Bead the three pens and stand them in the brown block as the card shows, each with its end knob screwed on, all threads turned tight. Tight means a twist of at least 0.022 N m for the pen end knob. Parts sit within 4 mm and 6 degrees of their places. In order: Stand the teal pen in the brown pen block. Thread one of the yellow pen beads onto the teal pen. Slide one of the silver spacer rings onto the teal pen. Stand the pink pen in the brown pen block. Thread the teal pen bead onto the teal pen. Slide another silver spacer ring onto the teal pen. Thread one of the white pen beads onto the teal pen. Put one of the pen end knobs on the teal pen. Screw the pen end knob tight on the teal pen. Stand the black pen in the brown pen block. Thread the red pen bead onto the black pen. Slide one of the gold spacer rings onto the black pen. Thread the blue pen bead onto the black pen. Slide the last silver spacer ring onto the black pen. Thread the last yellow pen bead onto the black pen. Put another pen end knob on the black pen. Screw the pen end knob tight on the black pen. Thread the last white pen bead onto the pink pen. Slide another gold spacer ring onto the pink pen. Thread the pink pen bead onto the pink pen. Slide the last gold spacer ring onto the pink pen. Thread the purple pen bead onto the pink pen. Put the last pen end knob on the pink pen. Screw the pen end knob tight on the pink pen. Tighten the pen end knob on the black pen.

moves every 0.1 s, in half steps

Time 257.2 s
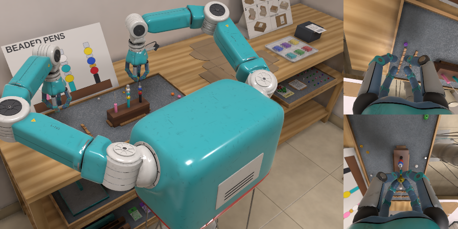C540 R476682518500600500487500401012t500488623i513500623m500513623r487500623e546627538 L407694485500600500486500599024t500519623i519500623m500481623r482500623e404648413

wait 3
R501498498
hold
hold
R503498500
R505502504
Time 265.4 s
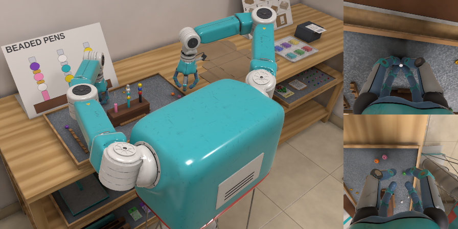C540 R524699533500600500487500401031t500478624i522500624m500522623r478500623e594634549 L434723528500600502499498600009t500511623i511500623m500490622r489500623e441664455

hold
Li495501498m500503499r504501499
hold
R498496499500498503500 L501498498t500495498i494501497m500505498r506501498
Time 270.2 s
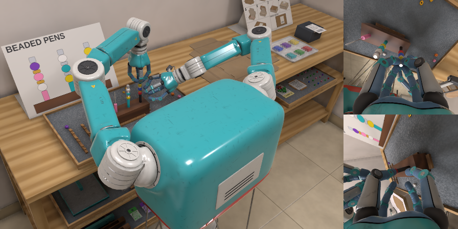C540 R487701521416553491544560433031t500478624i522500624m500522623r478500623e597654552 L478686521500600500474500597008t500511623i511500623m500490623r489500623e446643456

Li493503496r507503496
L501498498500508500500i493503497r508503496
L501498498501540498500i494503497r508503496
L501498498503574500500i494503497r507503496
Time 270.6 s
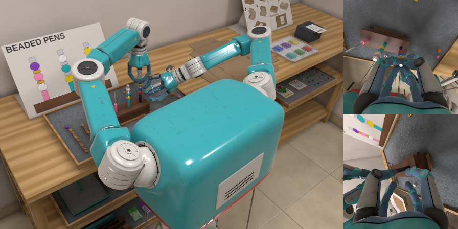C540 R487701521416553491544560433031t500478624i522500624m500522623r478500623e597654552 L478686521500600500487500599008t500511623i511500623m500490623r489500623e446643456

L501498498503590500500i493503497r507503497
L501498498503594500500i493503497r507503497
L503500500502594501500i493503497r507503497
L503500500502594501500i493503497r508503496
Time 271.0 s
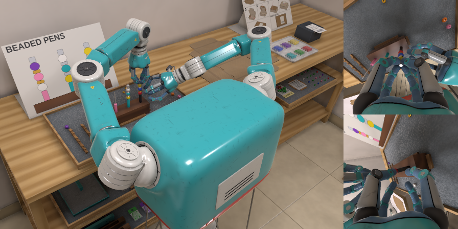C540 R487701521416553491544560433031t500478624i522500624m500522623r478500623e597654552 L478686521500600500561500580008t500511623i511500623m500490623r489500623e446644456

L503498500502596501500i493503496r508503496
L501500498502596501500i493503496r508503496
L501500498502594501500i493503496r508503496
L501500498500594500500i494503497r508503496
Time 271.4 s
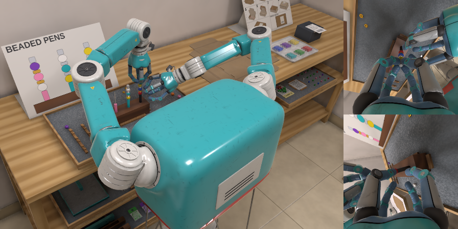C540 R487701521416553491544560433031t500478624i522500624m500522623r478500623e597654552 L478686521500600500598500520008t500511623i511500623m500490623r489500623e446645457

L501500498500594500500i494503497r508503496
L501498498503594500500i494503497r507503496
L501498498503594500500i494503497r507503496
L501500498502594501500i493503497r507503496
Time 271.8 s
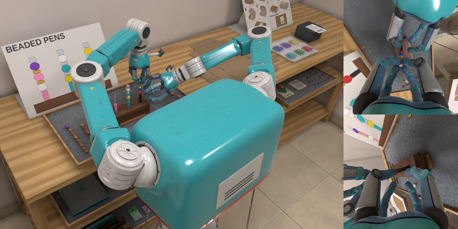C540 R487701521416553491544560433031t500478624i522500624m500522623r478500623e597654552 L478686521500600501587500451008t500511623i511500623m500490623r489500622e445645457

L501498498502594501500i493503497m499506496r507503497
L501498498500594500500i493503497r507503497
L500500500502594501500i493503497r507503497
L501498498502594501500i494503497r508503497
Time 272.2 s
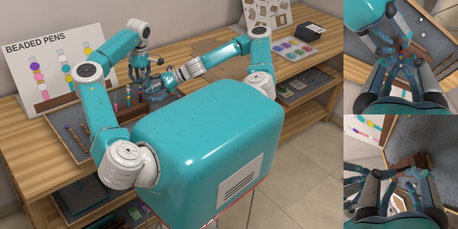C540 R487701521416553491544560433031t500478624i522500624m500522623r478500623e597654552 L478686521500600501534500406008t500511623i510500623m500490622r489500623e446646457

L501498498502594501500i494503497r508503496
L500500500502594501500i494503497r508503496
L500498500502588501500i494503497r508503496
L501498498500556500500i493503497r507503496
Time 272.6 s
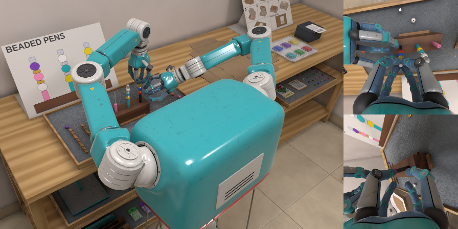C540 R487701521416553491544560433031t500478624i522500624m500522623r478500623e597654552 L478686521500600500474500403008t500511623i511500623m500490622r490500623e446646457

L501498498500520500500i493503497r507503496
Li493503497r507503496
Li493503497r507503497
L501498498500498500500t500496498i495502498m500505498r506502498
R496500499 L501498498500494500500t500499499i498501499m500502499r502501499
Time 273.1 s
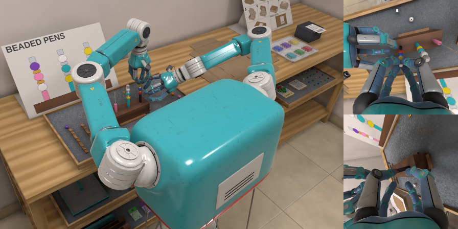C540 R487701521416553491544560433031t500478624i522500624m500522623r478500623e597654552 L478686521500600500466500406008t500511623i510500623m500490622r489500623e446646457

R490504500 L501498498500484500500t500501500i501500500m500499500r499500500
R489506502 L500500500500454500500t500502500i502500500m500498500r498500500
R490506503 L500500500500424500500t500503500i504500500m500496500r497500500
R490506500 L501498498497408500500t500504500i504500500m500496500r496500500
